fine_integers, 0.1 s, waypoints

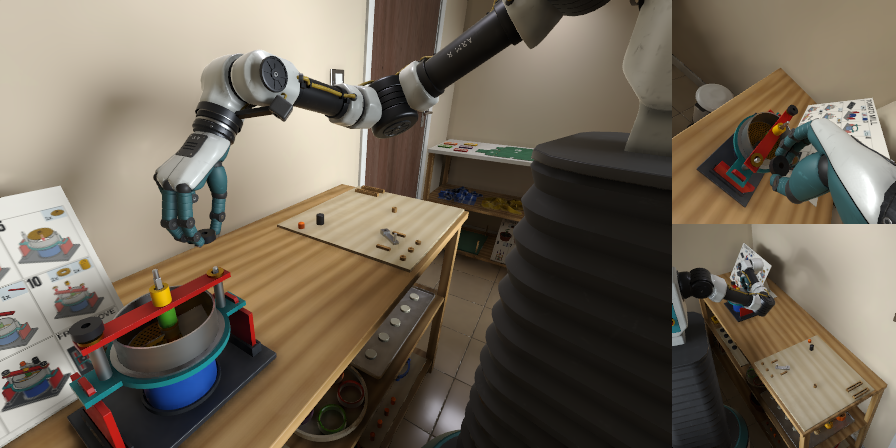R 465 -438 219, -1 -1 -100, 92 39 -1, 22, tips 15 29 125, 23 66 125, 6 65 125, -10 43 56, -22 42 51. Base. Camera 593 5 425, -59 -69 -41, -76 65 2
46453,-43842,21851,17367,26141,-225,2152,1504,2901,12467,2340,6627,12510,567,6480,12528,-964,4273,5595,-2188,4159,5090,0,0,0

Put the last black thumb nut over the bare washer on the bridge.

46397,-43694,21987,16209,26870,-211,648,1618,4323,12046,2291,6022,12350,628,5793,12260,-974,4294,5583,-2119,4058,5192,-3,13,1
